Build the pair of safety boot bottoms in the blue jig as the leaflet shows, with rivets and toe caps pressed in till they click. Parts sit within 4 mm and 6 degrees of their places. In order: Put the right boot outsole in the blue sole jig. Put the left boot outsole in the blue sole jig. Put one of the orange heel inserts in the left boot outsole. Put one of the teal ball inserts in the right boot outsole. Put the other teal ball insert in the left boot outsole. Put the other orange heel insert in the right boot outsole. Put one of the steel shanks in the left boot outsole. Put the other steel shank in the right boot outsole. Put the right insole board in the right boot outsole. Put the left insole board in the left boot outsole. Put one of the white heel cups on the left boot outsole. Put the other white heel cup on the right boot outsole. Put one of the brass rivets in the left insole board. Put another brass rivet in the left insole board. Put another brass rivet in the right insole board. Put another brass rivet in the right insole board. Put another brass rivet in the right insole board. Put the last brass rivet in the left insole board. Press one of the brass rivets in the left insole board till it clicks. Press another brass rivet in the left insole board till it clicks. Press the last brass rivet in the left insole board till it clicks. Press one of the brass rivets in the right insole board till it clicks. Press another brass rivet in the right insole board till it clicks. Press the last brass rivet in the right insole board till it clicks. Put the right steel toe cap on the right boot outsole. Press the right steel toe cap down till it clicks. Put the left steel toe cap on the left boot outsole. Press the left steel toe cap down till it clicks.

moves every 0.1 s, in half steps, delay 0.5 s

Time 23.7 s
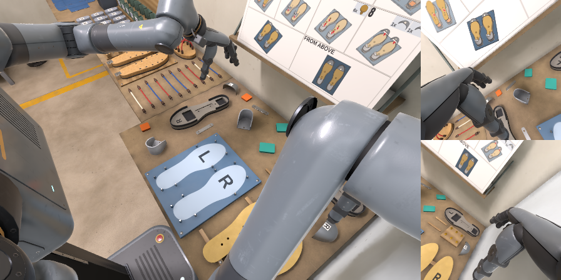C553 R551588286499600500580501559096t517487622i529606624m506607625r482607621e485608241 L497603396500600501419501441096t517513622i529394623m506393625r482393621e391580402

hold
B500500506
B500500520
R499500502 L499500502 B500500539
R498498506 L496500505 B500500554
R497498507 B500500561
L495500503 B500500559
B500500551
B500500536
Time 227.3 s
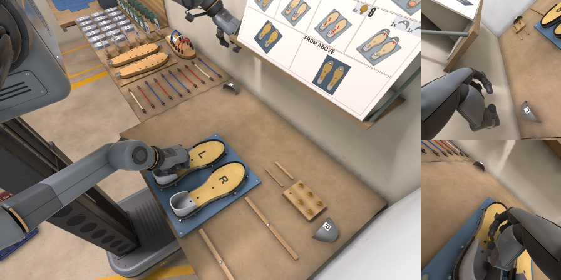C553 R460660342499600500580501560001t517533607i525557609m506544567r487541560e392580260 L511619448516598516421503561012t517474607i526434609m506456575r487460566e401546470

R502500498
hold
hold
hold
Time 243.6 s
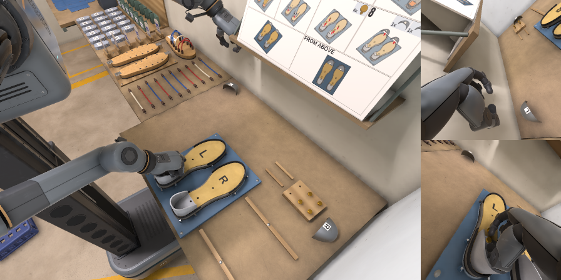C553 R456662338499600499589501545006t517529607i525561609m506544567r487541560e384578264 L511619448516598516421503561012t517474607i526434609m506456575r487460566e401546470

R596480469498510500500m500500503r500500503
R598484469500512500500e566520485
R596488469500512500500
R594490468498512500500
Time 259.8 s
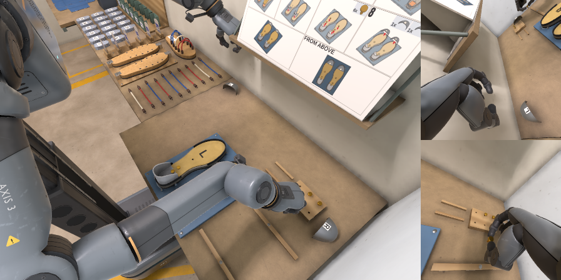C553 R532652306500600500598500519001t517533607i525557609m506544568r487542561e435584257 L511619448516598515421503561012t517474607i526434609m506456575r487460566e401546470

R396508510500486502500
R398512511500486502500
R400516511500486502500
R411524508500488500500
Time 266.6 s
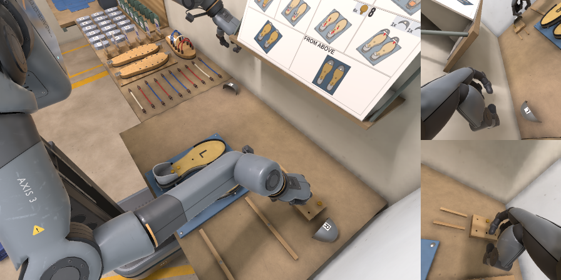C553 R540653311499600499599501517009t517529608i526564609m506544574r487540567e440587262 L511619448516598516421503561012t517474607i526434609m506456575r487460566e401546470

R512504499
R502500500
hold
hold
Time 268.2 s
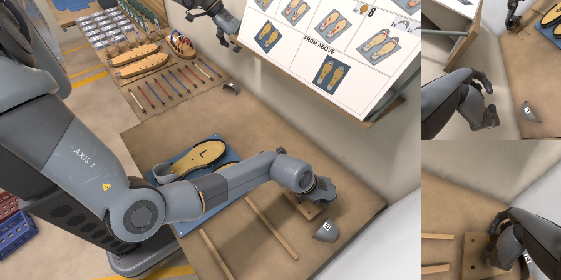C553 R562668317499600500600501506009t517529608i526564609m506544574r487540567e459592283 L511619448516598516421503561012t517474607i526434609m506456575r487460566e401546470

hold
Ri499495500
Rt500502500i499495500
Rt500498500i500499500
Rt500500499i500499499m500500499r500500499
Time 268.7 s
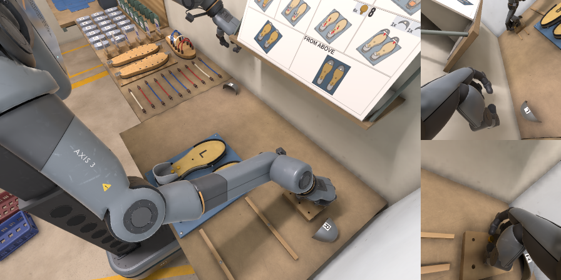C553 R562668317500600500600500506007t517530608i525563609m506544574r487540567e459593284 L511619448516598516421503561012t517474607i526434609m506456575r487460566e401546470

Rt501501498i500499498m500500497r500500497
R500498500t501504499i500497499
R500490500m500500497r500500497
R500482500m500500497r500500497
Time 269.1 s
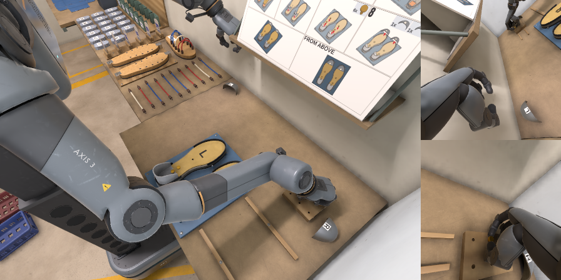C553 R562668317500600500600500506002t517532608i525557609m506544574r487540567e459593284 L511619448516598516421503561012t517474607i526434609m506456575r487460566e401546470

R500480500t500503499i500497498m500500497r500500497
R500480500i500496498m500500497
R500488500r500501498
R500496500
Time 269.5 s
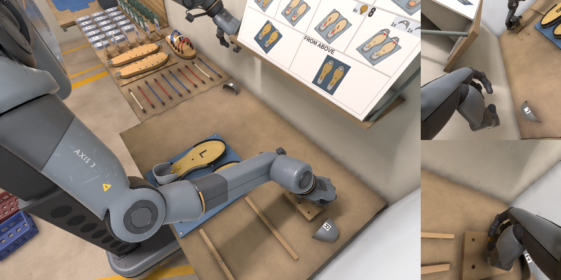C553 R562668317500600500600500506002t517532607i525557609m506544572r487540564e459593284 L511619448516598516421503561012t517474607i526434609m506456575r487460566e401546470

hold
hold
R490492501
R476484501
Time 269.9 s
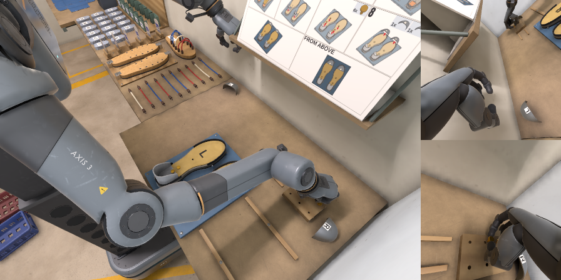C553 R562664317500600500600500506001t517533607i525557609m506544568r487541561e458592282 L511619448516598516421503561012t517474607i526434609m506456575r487460566e401546470

R453472503e466498464
R435458505
R421452505
R413452506
R409458508
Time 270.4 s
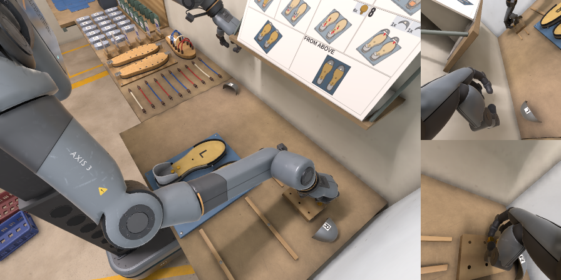C553 R562663317500600500600500506001t517533607i525557609m506544568r487541560e457592281 L511619448516598515421503561012t517474607i526434609m506456575r487460566e401546470

R405468507
R403480507
R401492507
R398506509e426490480
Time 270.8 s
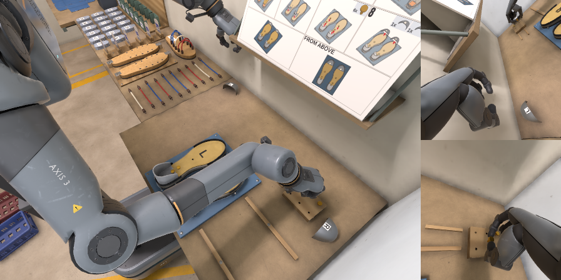C553 R551656318500600500600500506001t517533607i525556609m506544567r487541560e447592272 L511619448516598515421503561012t517474607i526434609m506456575r487460566e401546470

R398520509500498502500
R405532507
R409542508
R417546507
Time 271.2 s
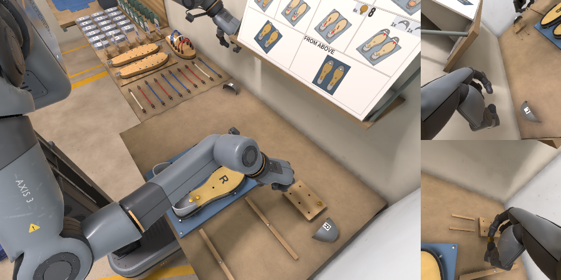C553 R528648320500600500600500506001t517533607i525556609m506544567r487541560e431591265 L511619448516598515421503561012t517474607i526434609m506456575r487460566e401546470

R427542506
R447530504
R468520502
R486510502
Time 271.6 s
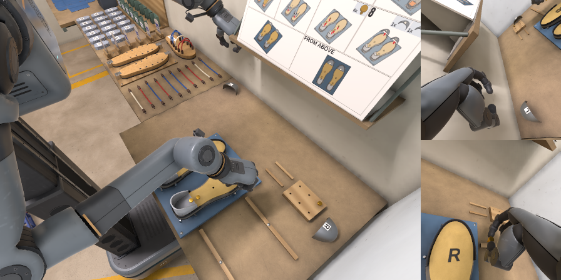C553 R506651321500600500600500507001t517533607i525556609m506544567r487541560e414589262 L511619448516598515421503561012t517474607i526434609m506456575r487460566e401546470

hold
hold
hold
hold
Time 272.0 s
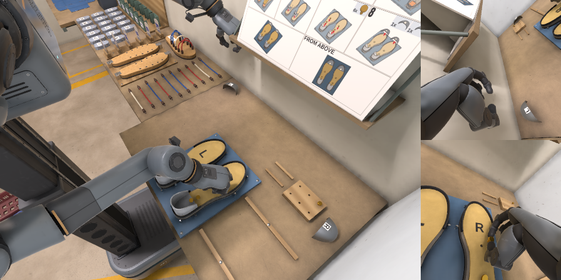C553 R491659323499600500600501507001t517533607i525556609m506544567r487541560e401587264 L511619448516598515421503561012t517474607i526434609m506456575r487460566e401546470

R502502500
R506506501
R506510501
R504510500
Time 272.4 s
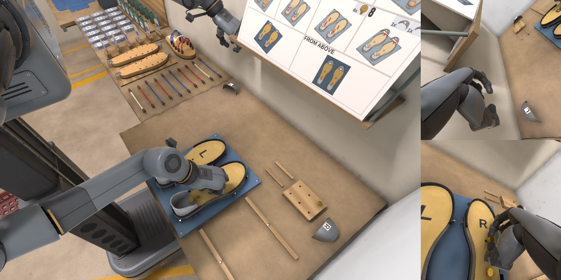C553 R489661323499600500600501507001t517533607i525556609m506544567r487541560e400587265 L511619448516598516421503561012t517474607i526434609m506456575r487460566e401546470

R502508500e508502497
Re508500497
R500504500
R500504500
R500506500
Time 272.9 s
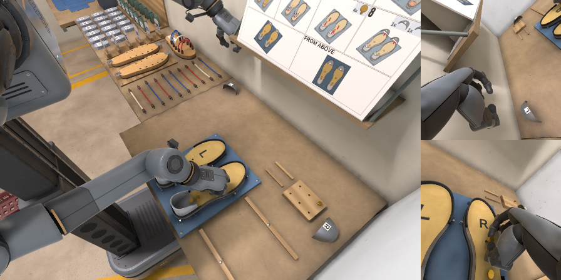C553 R490662323499600500600501507001t517533607i525556609m506544567r487541560e400588265 L511619448516598516421503561012t517474607i526434609m506456575r487460566e401546470

R500506500
R500504500
R500500500
hold
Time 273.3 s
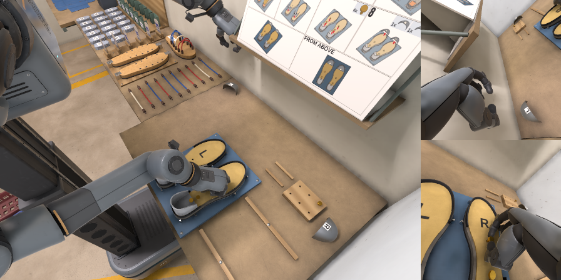C553 R490663323499600500600501507001t517533607i525556609m506544567r487541560e401588265 L511619448516598516421503561012t517474607i526434609m506456575r487460566e401546470

hold
hold
hold
hold
hold
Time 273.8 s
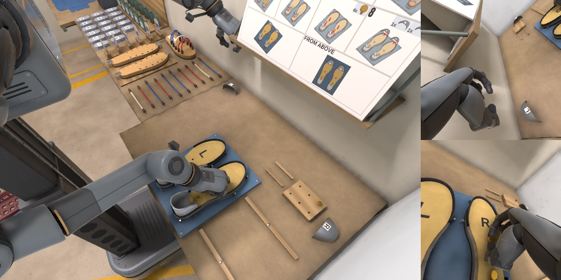C553 R490664323499600500600501507001t517533607i525556609m506544567r487541560e401588265 L511619448516598516421503561012t517474607i526434609m506456575r487460566e401546470

Rt501501500i500499500
R500500500498500500500t500499500i500501500
hold
Rt500498500i500502500
Rt500498500i500502500
Rt500497500i500502500
Ri500502500
Rt500499500i500502500
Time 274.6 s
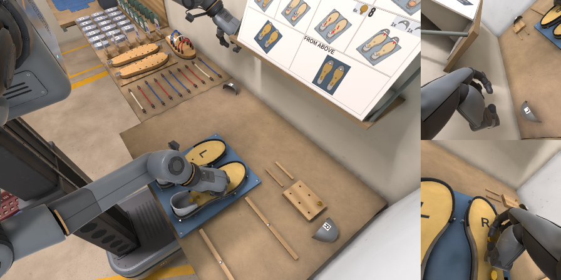C553 R490664323499600499600501507002t517532607i525557609m506544567r487541560e401589265 L511619448516598516421503561012t517474607i526434609m506456575r487460566e401546470

Rt500501500
Rt500502500
hold
hold
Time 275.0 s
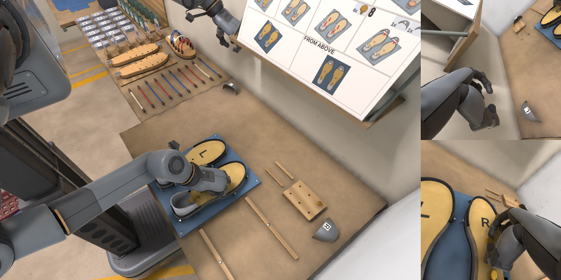C553 R490664323499600499600501507005t517530607i525559609m506544567r487541560e401589265 L511619448516598516421503561012t517474607i526434609m506456575r487460566e401546470

R502488498t500499500i500501500
R508478497
R531474491i500503500m500500503r500499503
R556476486m500500505r500499505
R576482482m500500505r500499505
R589490480m500500504r500500504
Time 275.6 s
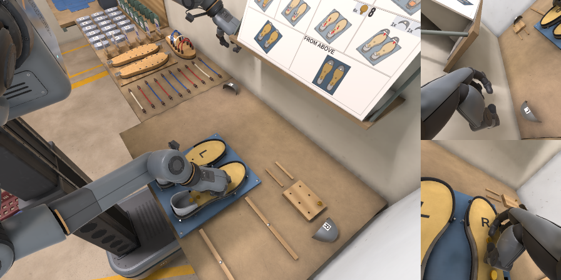C553 R490664323499600499600501507005t517530607i525561609m506544567r487541560e401589265 L511619448516598516421503561012t517474607i526434609m506456575r487460566e401546470

R595494478
R595494478m500500502e577502497
R593492478
R593492476
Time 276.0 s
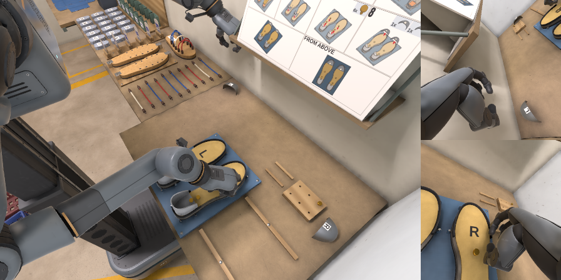C553 R498659321499600499600501507008t517529607i525563609m506544571r487540563e406589263 L510619448516598516421503561012t517474607i526434609m506456575r487460566e401546470

R591492478
R593492478
R593494478502500500500
R593494478
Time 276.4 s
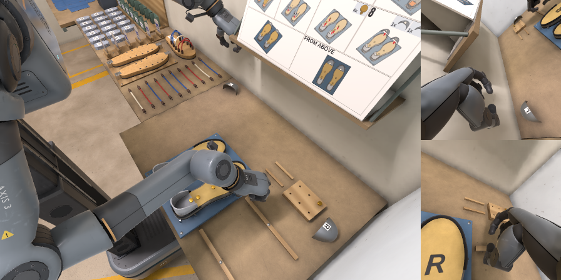C553 R519658316499600499600501507008t517529607i525564609m506544574r487541566e422590263 L511619448516598516421503561012t517474607i526434609m506456575r487460566e401546470

R593492476
R591494478
R581502481
R566514485500502498500
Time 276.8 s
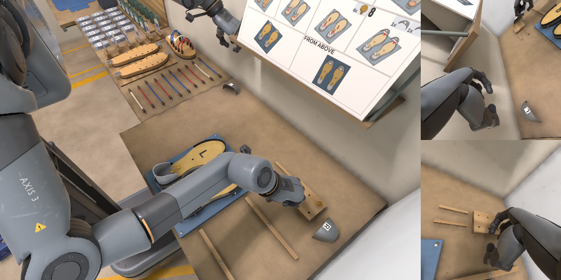C553 R540656311499600499600501507008t517529607i525564609m506544575r487541566e438590264 L511619448516598516421503561012t517474607i526434609m506456575r487460566e401546470

R539522490
R514522498
R500514500
hold
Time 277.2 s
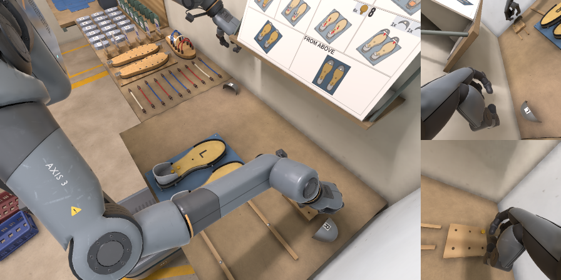C553 R560655306499600500600501507008t517529607i525564609m506544575r487541566e454587269 L511619448516598516421503561012t517474607i526434609m506456575r487460566e401546470

hold
hold
R501508510498500500500
R500516520
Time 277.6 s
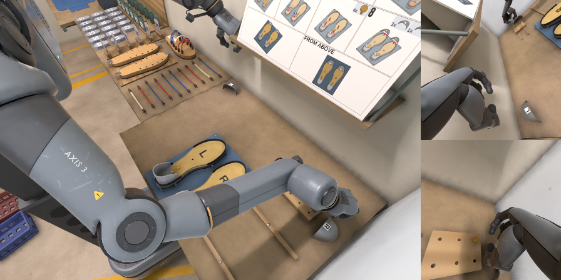C553 R568660304499600500600501506008t517529607i525564609m506544575r487541566e461586276 L511619448516598516421503561012t517474607i526434609m506456575r487460566e401546470

R499526524
R500534520
R501532512
R500524504
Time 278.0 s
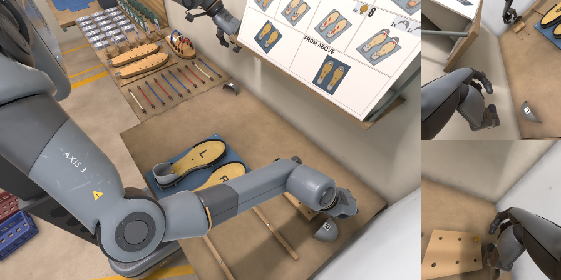C553 R568660304499600500600501506008t517529607i525564609m506544575r487541566e461587276 L511619448516598516421503561012t517474607i526434609m506456575r487460566e401546470

R500514500
R500504500500500498500
hold
Rt501500501
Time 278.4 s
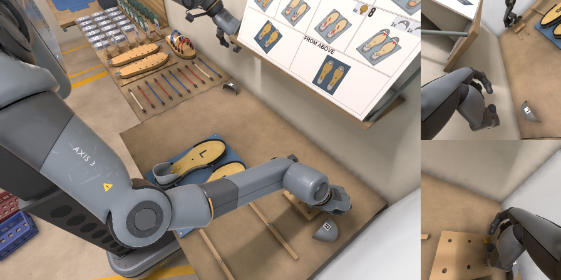C553 R568666309499600500600501506008t517529607i525564609m506544575r487541566e463589281 L511619448516598516421503561012t517474607i526434609m506456575r487460566e401546470

Rt501502501i500498501
Rt500504500i499496500
Ri499495500
Rt500503500i500495500
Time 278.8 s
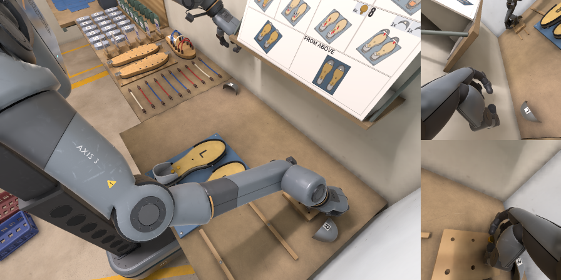C553 R568668309500600499600500506008t517529607i525564609m506544575r487541566e463590283 L511619448516598516421503561012t517474607i526434609m506456575r487460566e401546470

Ri499495500
Rt500498500i500499500
Rt501500499i500498499m500500498r500500499
Rm500500497r500500497
R500500500t501504499i500497499
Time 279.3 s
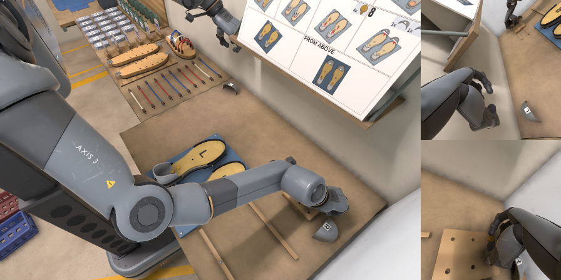C553 R568668309500600500600500506004t517532607i525561609m506544575r487541566e463590283 L511619448516598516421503561012t517474607i526434609m506456575r487460566e401546470

R498492500m500500497r500500497
R498482500m500500497r500500497
R500478500t500503499m500500497
R500480500m500500497r500501498
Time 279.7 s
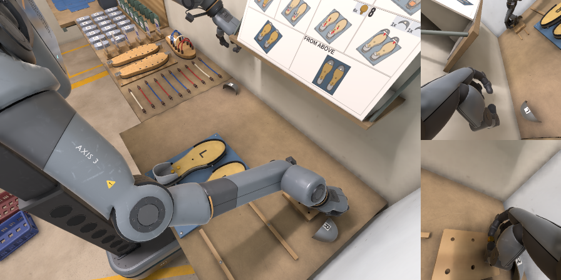C553 R568668309500600500600500506002t517532607i525558609m506544574r487541566e463590283 L511619448516598516421503561012t517474607i526434609m506456575r487460566e401546470

R500488500r500501498
hold
Rt501502500
Rr500500501
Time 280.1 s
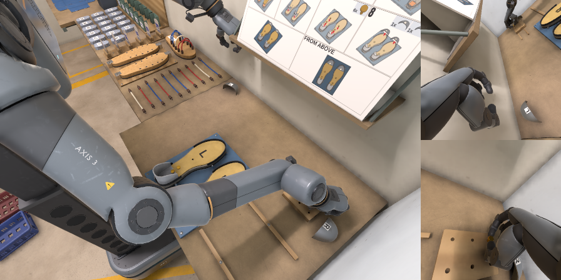C553 R567667309500600499600500506001t518533607i525557609m506544571r487541563e462589282 L511619448516598516421503561012t517474607i526434609m506456575r487460566e401546470

R500498500m500500501
Rt500502499
R498494500
R496484502e500492484
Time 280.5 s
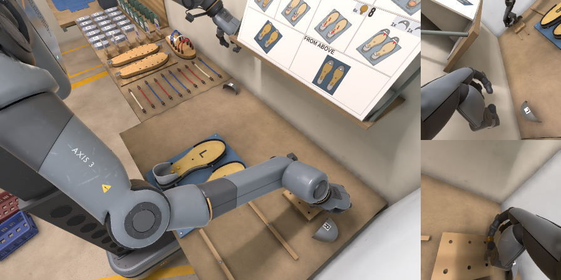C553 R568664309500600499600500506001t517533607i525557609m506544568r487542560e462589281 L511619448516598516421503561012t517474607i526434609m506456575r487460566e401546470

R481472506e487494472
R456466517
R433468527
R418474533
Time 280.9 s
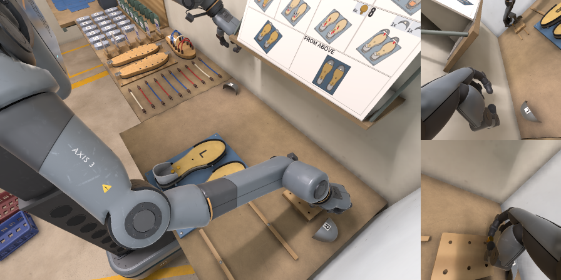C553 R568664309500600499600500506001t517533608i525557609m506544568r487542560e462589281 L511619448516598516421503561012t517474607i526434609m506456575r487460566e401546470

R409478536
R409482538500498502500
R409484538t501503499i500497499
R407488538t501504499m500500499
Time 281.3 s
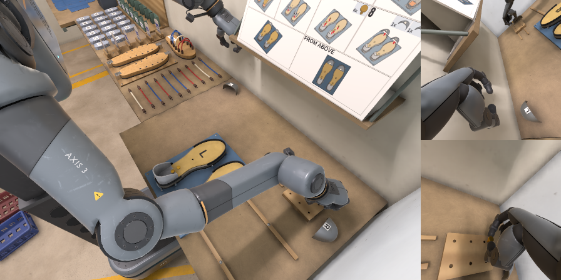C553 R563659311500600500600500506001t517533607i525557609m506544568r487542561e458588275 L511619448516598515421503561012t517474607i526434609m506456575r487460566e401546470

R407490538r500500499
R407492538e445506492
R407496538e446504494
R407498538e444504500
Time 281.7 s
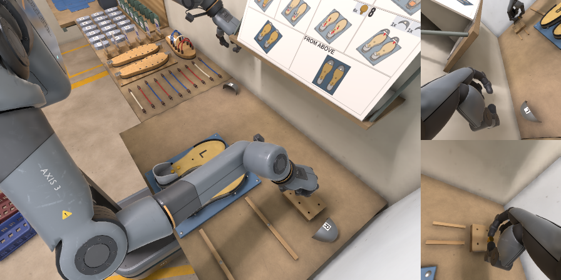C553 R544653319500600499600500507001t517533607i525557609m506544568r487542561e445591269 L511619448516598515421503561012t517474607i526434609m506456575r487460566e401546470

R409502538e443504504
R409504538e445502506
R409506538e445502508
R409510538t501503499e445500508
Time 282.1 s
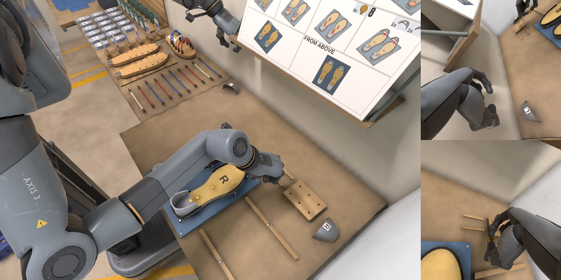C553 R524651327500600499600500507001t517533608i525557609m506544568r487542560e431593267 L511619448516598515421503561012t517474607i526434609m506456575r487460566e401546470

R409512536e447498510
R409514536e449496510
R416520535t501502499r500500501e454496511
R426528532m500500501e462498512
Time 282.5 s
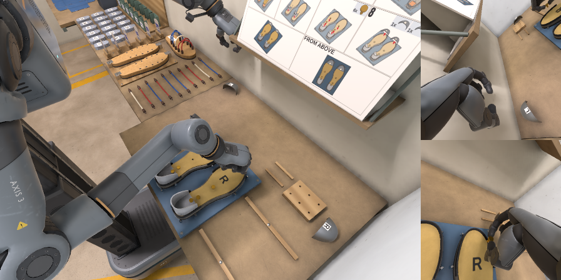C553 R503651336500600499600500507001t517533608i525557609m506544568r487542560e419594268 L511619448516598515421503561012t517474607i526434609m506456575r487460566e401546470

R447532522
R475532511
R492522503
R500510500
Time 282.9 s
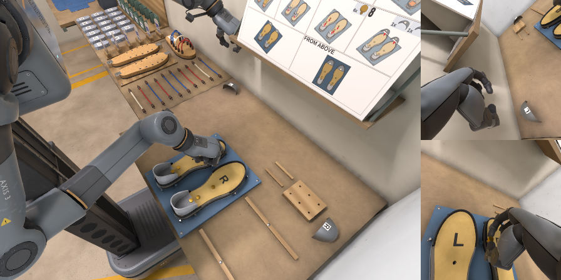C553 R483653344500600499600500507001t517533608i525557609m506544568r487542560e407593270 L511619448516598516421503561012t517474607i526434609m506456575r487460566e401546470

hold
hold
hold
hold
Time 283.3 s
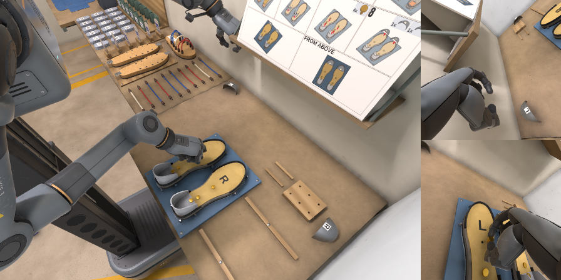C553 R472659349500600499600500508001t517533608i525557609m506544568r487542560e401593272 L511619448516598515421503561012t517474607i526434609m506456575r487460566e401546470

hold
hold
R502500500
hold
hold
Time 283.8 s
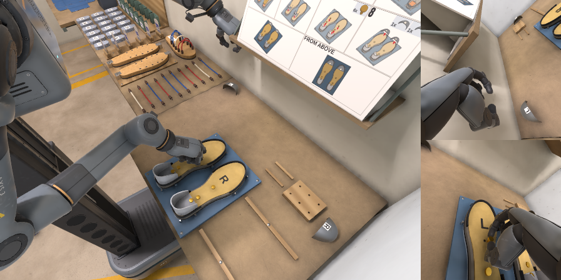C553 R471661349499600499600501508001t517533608i525557609m506544568r487542561e401593273 L511619448516598516421503561012t517474607i526434609m506456575r487460566e401546470

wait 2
R502504502502500500500
R502508502
R502510502
R502508502
R500506500
R500504500
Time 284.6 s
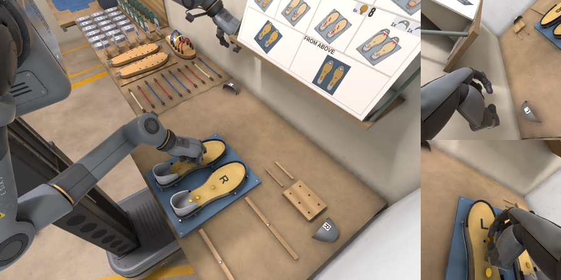C553 R472661349499600499600501508001t517533608i525557609m506544568r487542561e401593273 L511619448516598516421503561012t517474607i526434609m506456575r487460566e401546470

R500504500
R500506500
R500508500
R500506500
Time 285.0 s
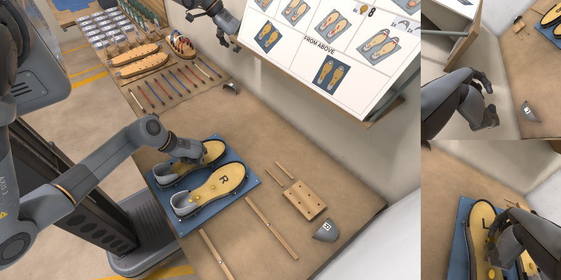C553 R472663350499600500600501508001t517533608i525557609m506544568r487542561e402594273 L511619448516598516421503561012t517474607i526434609m506456575r487460566e401546470

R500500500
hold
hold
hold
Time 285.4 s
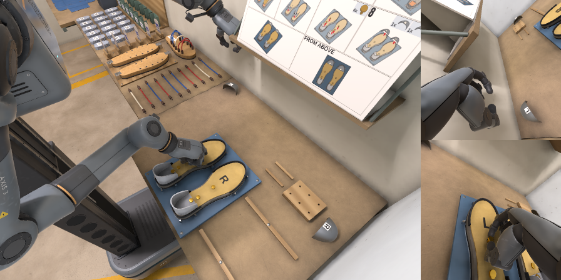C553 R472664350499600500600501508001t517533608i525557609m506544568r487542561e402594273 L511619448516598516421503561012t517474607i526434609m506456575r487460566e401546470

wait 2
Ri500498499
Rt500501500i500499500
Rt500499500i500501500
hold
Rt500498500i500502500
Rt500497500i500502500
Rt500497500i500503500
hold
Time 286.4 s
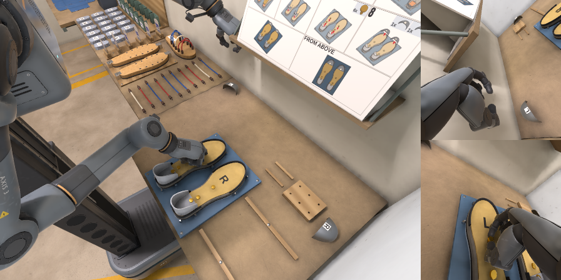C553 R472664350499600500600501508001t517533608i525557609m506544568r487542561e402594274 L511619448516598516421503561012t517474607i526434609m506456575r487460566e401546470

Ri500502500
hold
Ri500501500
hold
